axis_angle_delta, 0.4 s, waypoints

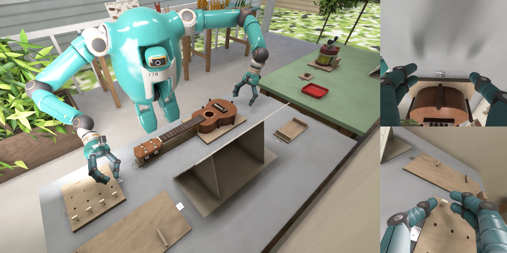R 533 -407 80, 90 6 -44, 28 -84 47, 21, tips 0 -19 145, 12 19 146, -12 19 146. L 427 344 56, 1 -28 -96, 100 5 -1, 89, tips 0 54 145, 12 -53 147, -12 -53 147. Base. Camera 995 -347 646, -63 38 -68, 54 84 -3

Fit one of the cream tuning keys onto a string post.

right position: 1.7 -0.9 -2.7; rotation: 0.83 -0.40 -0.40 12.6; thumb: 0.0 0.0 0.0; index: 0.0 0.0 0.0; middle: 0.0 0.0 0.0
left position: 0.0 0.0 0.0; gripper: 8.9; thumb: 0.0 0.0 0.0; index: 0.0 0.0 0.0; middle: 0.0 0.0 0.0
base: 0.0 0.0 0.0
